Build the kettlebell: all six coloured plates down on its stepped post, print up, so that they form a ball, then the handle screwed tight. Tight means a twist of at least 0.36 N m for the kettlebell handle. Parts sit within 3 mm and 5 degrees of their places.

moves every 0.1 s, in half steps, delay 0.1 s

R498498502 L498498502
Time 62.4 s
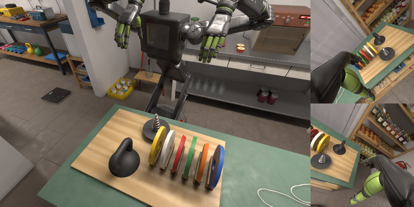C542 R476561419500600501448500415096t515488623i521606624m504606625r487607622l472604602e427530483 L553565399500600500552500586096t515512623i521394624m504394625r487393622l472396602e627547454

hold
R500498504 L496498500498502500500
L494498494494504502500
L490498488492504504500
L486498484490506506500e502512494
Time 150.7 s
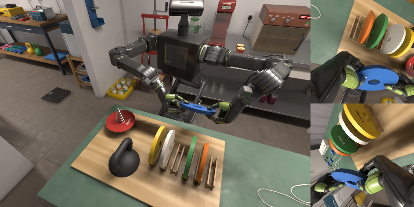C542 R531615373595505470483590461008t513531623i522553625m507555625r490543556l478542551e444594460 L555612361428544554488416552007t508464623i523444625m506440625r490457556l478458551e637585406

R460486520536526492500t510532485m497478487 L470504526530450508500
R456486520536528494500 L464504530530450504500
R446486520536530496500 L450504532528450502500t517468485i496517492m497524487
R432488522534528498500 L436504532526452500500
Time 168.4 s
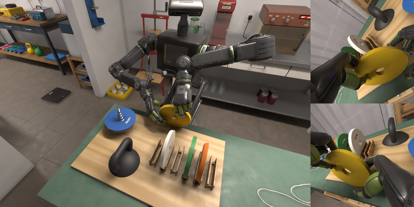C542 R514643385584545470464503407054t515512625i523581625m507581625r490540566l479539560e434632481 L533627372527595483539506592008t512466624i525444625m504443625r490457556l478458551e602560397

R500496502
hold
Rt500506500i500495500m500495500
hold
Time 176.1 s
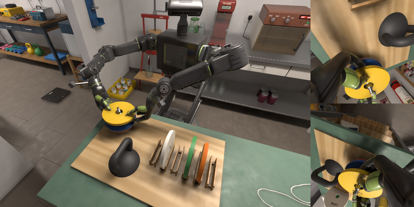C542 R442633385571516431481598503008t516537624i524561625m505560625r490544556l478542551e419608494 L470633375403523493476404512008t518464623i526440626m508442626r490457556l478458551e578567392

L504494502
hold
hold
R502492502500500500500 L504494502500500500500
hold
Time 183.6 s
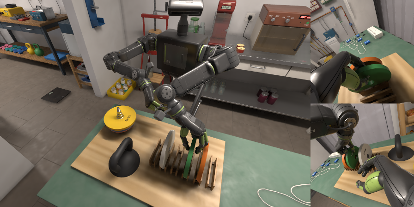C542 R514623380584545471467499405032t515524625i524571626m506571626r490540566l478539560e431611474 L536623325507595469407517532015t515469625i524440626m507439625r490460566l479461559e569568392

Lt500500499i500506500m500505500
Li500506499m500505500
Lt500494498i499503499m500501499
Lt502478493i498508496m499506496r500500498l500500499
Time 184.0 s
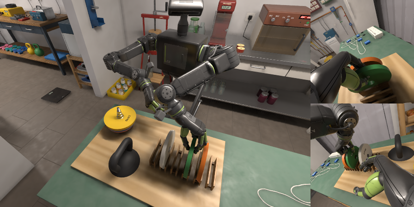C542 R514623380584546471467499405054t515512624i524581626m506581625r490540566l478539560e431611474 L536623325507595469407517532012t515470624i524444626m507443625r490460566l479461559e569568392

Lt504465486i497513494m499512493r500500497l501500497
L502494508t505461482i496518492m499516492r500500497
L508490518t505463482m498516491r500500497l501499497
L514486530502500498500t504464482r500500497
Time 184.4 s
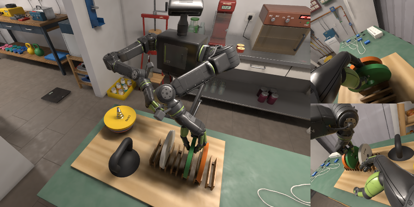C542 R514623379584545471467500406055t515512624i524582626m506581625r490540566l478539560e431611474 L536623326507595469407517533008t516465624i521443625m507442625r490460562l479461556e571567393

L518484542i499519491r500500497l500500498
L520488548t503465482i499520491r500500497l500500498
L520492548502498498500
L520494546504498498500t500464482i496518492m505516491r500499498l500499498
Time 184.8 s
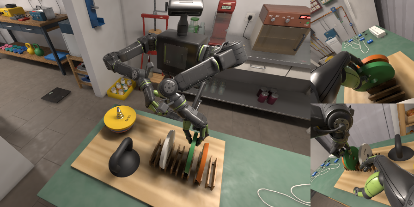C542 R514623380584546471467499405055t515512624i524582626m506581625r490540566l478539560e431611474 L539621335507595470407518533008t518466624i521443625m500443625r490460559l479460553e577563393

L520498546
L520502546504498498500t499465482i498519491m504518489r500499498l500499498
L520506546506500498500
L520508546m501517490r499499499l500499499
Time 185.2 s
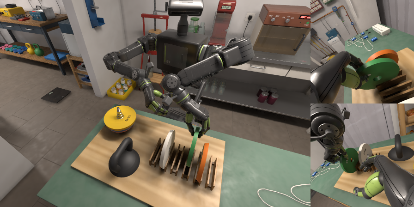C542 R514623380584545471467499405055t515512624i524582626m506581625r490540566l478539560e431611474 L543622344508596472407517533008t517466624i522443625m508443625r490459557l478459551e583562394

L520512548504500498500m497515492r499498499
L524510556508500502500
L528504562512502508500m502517490
L532498568514502514500m498516491
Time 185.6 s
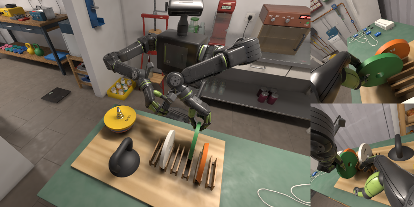C542 R514623379584545471467500405055t515512624i524582626m506581625r490540566l478539560e431611474 L548627355505597477407513535008t514466624i521443625m505443625r490457556l478458551e591561394

L534492572514502516500
L534492570514508512500e564498514
R500500504 L530490560516522504500e558498516
R502502502 L526490542516536496500t502463482i499516493m496515492e552504514
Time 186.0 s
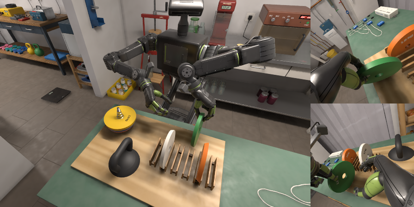C542 R514623380584546471467499405055t515512624i524582626m506581625r490540566l478539560e431611474 L555627369495599488410501543008t513467624i521445624m510443624r490457556l478458551e605561397

R506506498 L520490516516548492500e548508512
R510510496 L514490496514556490500e544512510
R516514496 L512492488514558488500t506463481i498513494e540514510
R520514494 L510492488512558486500e538514510
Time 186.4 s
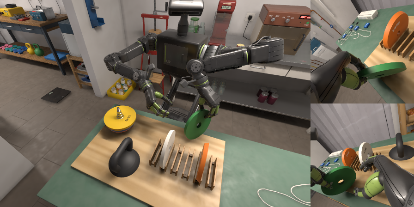C542 R517626378584546471467500405055t515512624i524582626m506581625r490540566l478539560e433613473 L559626370500600499434501575008t511467624i523446624m510443625r490457556l478458551e615564399

R520516492 L510494490510558486500t507463482m495517491e536516510
R520518492 L508494490508560484500e538514512
R522518492 L508494488506560484500e538524510
R524516492 L506494488506558484500e536536504
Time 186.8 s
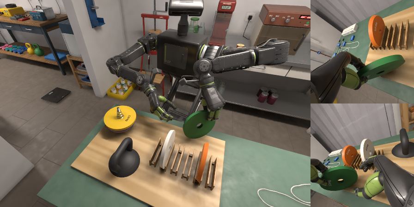C542 R521630376584546471468499405055t515512624i524582626m506581625r490540566l478539560e437617469 L561627367512599503472501596008t514467624i524444625m508443625r490457556l478458551e623568401

R524518490 L506494488504558482500e534542502
R522516492 L506496486502556482500e532540504
R518510494 L504496488500550484500
R514506496 L502496490498544486500
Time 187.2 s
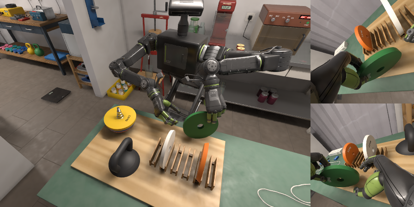C542 R526634374584546471468499405055t515512624i524582626m506581625r490540566l478539560e441620466 L563627363524597497512500599008t516467625i524444625m507445624r490457556l478458551e630575402

R510504498 L500498492498538490500
R508502498 L500498494500528492500
R508500498 L502498496500522492500t502462481i496517493m498513492
R506500500 L502498496498516494500
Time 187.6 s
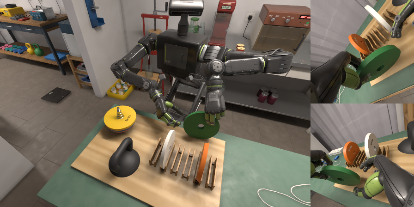C542 R528635372584546471467499405055t515512624i524582626m506581625r490540566l478539560e443621465 L563627361529595490534500594008t517467625i523443625m507445624r490457556l478458551e633578404

hold
R500498502
hold
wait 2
R512506500496500502500
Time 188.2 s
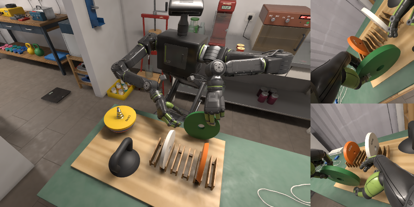C542 R529635372584546471467499405055t515512624i524582626m506581625r490540566l478539560e444622465 L563627361529595488538500593008t516466624i522443625m506445624r490457556l478458551e634579404

R524514496492502502500
R534520492494502502500
R536520488 Lt501463481
R538520484498500500500
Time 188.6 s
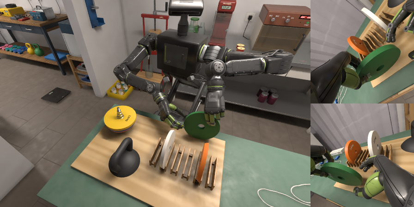C542 R534639371583546469467496406055t515512624i524582626m506581625r490540566l478539560e450627463 L563627361529595488538500593008t516466624i522443625m506445624r490457556l478458551e634579404

R538520484
R530514488
R522508492
R510504498
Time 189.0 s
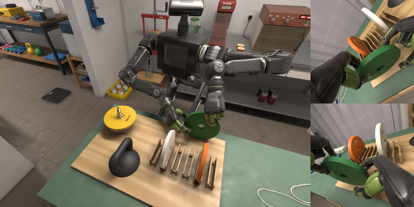C542 R542643367583545468467495406055t515512624i524582626m506581625r490540566l478539560e457630460 L563627361529595488538500593008t516466624i522443625m506444624r490457556l478458551e634579404

R504500502
hold
R500496502 Lt500463481
hold
Rt500506500i500495500m500495500
hold
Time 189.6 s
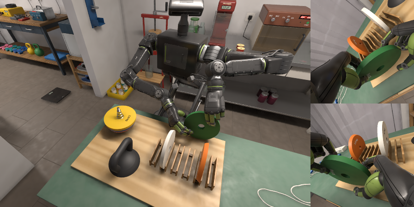C542 R543643367583545468467495406054t515512624i524581626m506581625r490540566l478539560e457631459 L563627361529595488538501593008t515466624i522443625m506444624r490457556l478458551e634579404

Rt500506500i500495500m500495500
Rt500504500i500495500m500495500
Rt500504500i500494500m500495500
Rt500504500i500494500m500495500
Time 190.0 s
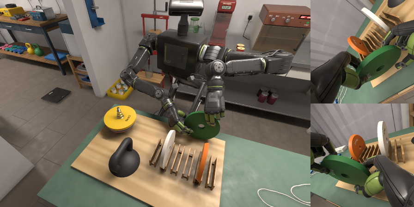C542 R543643367583545468467495406040t515519624i524574626m506574625r490540566l478539560e457631459 L563627361529595488538501593008t515466624i522443625m506444624r490457556l478458551e634579404

Rt500504500i500494500m500495500
Rt500504500i500494500m500495500
Rt500504500i500494500m500495500
Rt500504500i500494500m500495500
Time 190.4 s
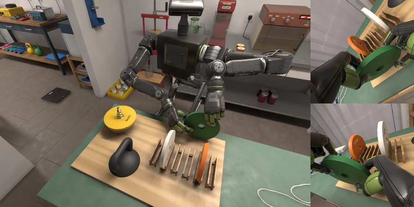C542 R543643367583545468467495406028t515524624i524566626m506567625r490540566l478539560e457631459 L563627361529595488538501593008t515466624i522443625m506444624r490457556l478458551e634579404

Rt500504500i500494500m500495500
Rt500504500i500494500m500495500
Rt500505500i500494500m500495500
Rt500505500i500498500m500494500 Lt499463482m499513493
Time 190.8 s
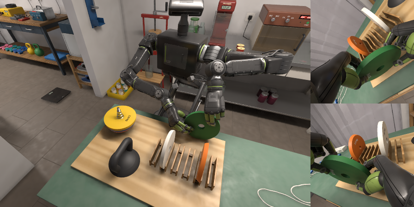C542 R543643367583545468467495406017t515529624i524559626m506561626r490540566l478539560e457631459 L563627361529595488538501593008t515466624i522443625m506444624r490457556l478458551e634579404

Rt500505500m500497500
Rt500501500i499498499
Rt501514496i498491497m500493496r500501499l501500499
Rt503527489i497484494m499486492r500500497l501500497
Rt505536482i496480491m498481489
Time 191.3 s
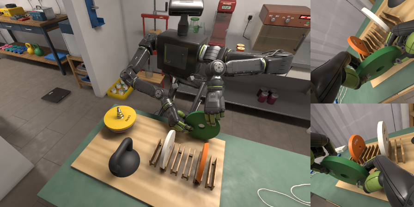C542 R543643367583545468467495406010t515533624i524556626m507558625r490540565l479539559e457631459 L563627361529595488538501593008t514466624i522443625m504444624r490457556l478458551e634579404

Rm498482490r500500497l501500497
R500484502500500498500r500500497 L502488504502500502500
R500464502498498494500t504535482r500500497l501501498 L502472504504498506500
R492446506506496490500r500500497l500500498 L494458504512494510500
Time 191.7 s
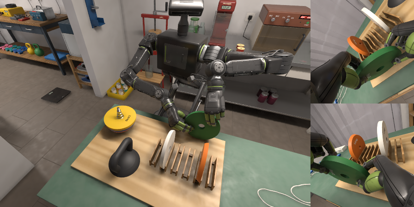C542 R543643366584545469467496406008t515533624i525555625m510556625r490540561l479539555e457630459 L564626361527596489538500593008t514466624i522442625m504444624r490457556l478458551e635580405

R476440516520492486500 L480452504528490516500
R462442524530488482500t507536482i495482492m495483491r500501497l500500498 L468456504540486520500
R458444522532488478500 L468460502544480524500
R458450520534492476500 L472462502542476526500e480482492
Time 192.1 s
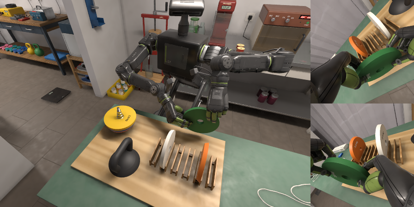C542 R538633369590540481473515405008t511533624i519556625m508556624r490540558l479539553e448614459 L559619362514598513530483594008t513465624i522442626m504443625r490457556l478458551e631575403

R462454520534498474500t511536482i502479490r499501499l500501499 L476462504538474528500t500465482i498520491m501516491e488488496
R464456522532500474500 L478466506536472528500e490494496
R464460522530502474500 L478472506536468528500e492500494
R462464520532506474500i498480491r500502499l500501499 L478478506536466526500t504466482i497518492e494504494
